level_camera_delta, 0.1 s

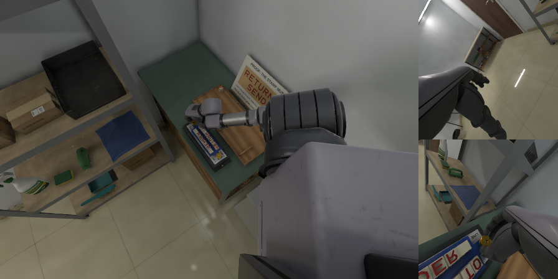R -84 888 498, 0 100 -1, -88 1 48, 21, tips 14 28 124, 22 64 125, 5 64 126, -12 43 55, -28 40 51. L -150 818 -324, -3 94 -34, 96 12 25, 96, tips 15 12 123, 26 -105 124, 5 -106 125, -16 -106 122, -40 -102 103. Base. Head -83 66. Camera 1751, 0 91 41, 100 0 0

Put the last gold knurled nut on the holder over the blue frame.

R499500499501543500485t504514497i500494498m500492497r500499501l500500500 L500500500t500500500r500500500 B500500500
